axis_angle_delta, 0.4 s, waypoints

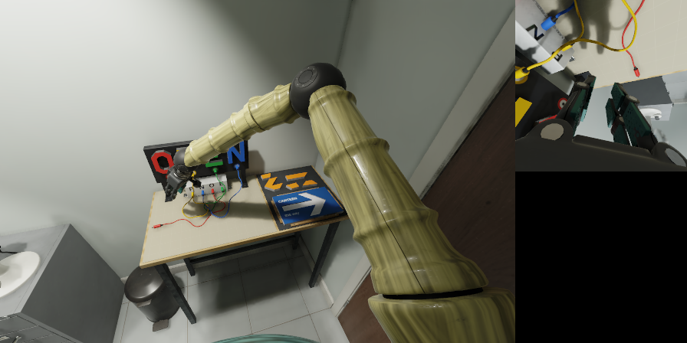R 811 253 156, 29 44 -85, -82 57 1, 30. Camera 135 -13 756, 78 -11 -62, -14 -99 0

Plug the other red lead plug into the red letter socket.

position: -2.8 3.2 -5.2; rotation: -0.51 -0.11 0.85 28.9
